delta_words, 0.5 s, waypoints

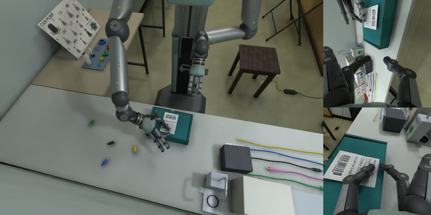R -3 754 315, 81 57 -14, -5 -18 -98, 9, tips 0 -15 145, 23 101 130, 0 13 146, -23 99 132. L 140 693 502, -17 62 -76, 15 78 60, 30, tips 0 24 145, 23 -101 131, 0 -23 146, -23 -103 129. Base. Camera 837, -4 86 52, 100 4 0

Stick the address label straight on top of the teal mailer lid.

R up 6 away 7 tipaway 0 open 5t500496502i500502499m500500500r500504496 L right 1 down 1 near 1 close 1t500500500i500497497m500500500r500500500 B500500500
